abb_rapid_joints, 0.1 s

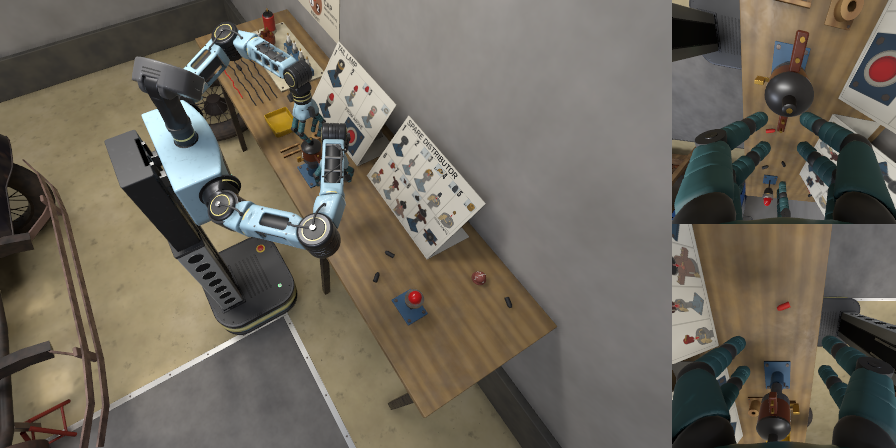R joints 111 57 -98 116 105 -94 -122, 416 -206 221, 0 1 -100, -100 0 0, 79, tips 19 -48 131, 19 47 131, -19 48 131, -19 -47 131. L joints 109 25 -93 99 111 -80 -97, 436 -7 245, 1 -22 -97, 99 17 -2, 32, tips 19 24 131, 19 -25 131, -19 -23 131, -19 23 131. Torso joints 726. Base. Camera 63 -830 1219, 24 42 -87, 87 -50 0
T_ROB_R: MoveAbsJ [111.5,57.3,-97.8,116.1,105.0,-93.7,-121.6], vmax, fine, tool0;
T_ROB_R: g_MoveTo 78.8;
T_ROB_R: Set_thumb [18.8,-47.6,131.2];
T_ROB_R: Set_index [18.6,47.3,131.2];
T_ROB_R: Set_middle [-18.6,47.6,131.2];
T_ROB_R: Set_ring [-18.6,-47.5,131.2];
T_ROB_L: MoveAbsJ [109.2,25.2,-93.0,98.6,110.7,-79.8,-97.1], vmax, fine, tool0;
T_ROB_L: g_MoveTo 32.1;
T_ROB_L: Set_thumb [18.9,23.8,130.5];
T_ROB_L: Set_index [18.6,-24.5,131.3];
T_ROB_L: Set_middle [-18.6,-22.9,130.9];
T_ROB_L: Set_ring [-18.6,23.1,131.0];
Set_torso [726.0];
Set_base [0.0,0.0,0.0];

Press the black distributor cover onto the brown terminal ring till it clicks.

T_ROB_R: MoveAbsJ [111.5,57.2,-97.7,116.2,105.1,-93.8,-121.5], vmax, fine, tool0;
T_ROB_R: g_MoveTo 78.6;
T_ROB_R: Set_thumb [18.8,-47.5,131.2];
T_ROB_R: Set_middle [-18.6,47.3,131.2];
T_ROB_R: Set_ring [-18.6,-47.6,131.2];
T_ROB_L: MoveAbsJ [113.6,34.0,-91.5,109.8,114.6,-81.5,-94.1], vmax, fine, tool0;
T_ROB_L: g_MoveTo 32.6;
T_ROB_L: Set_thumb [18.9,24.5,130.7];
T_ROB_L: Set_index [18.6,-25.2,130.7];
T_ROB_L: Set_middle [-18.6,-23.1,130.8];
T_ROB_L: Set_ring [-18.6,23.7,131.0];
Set_base [-0.2,-0.1,0.0];
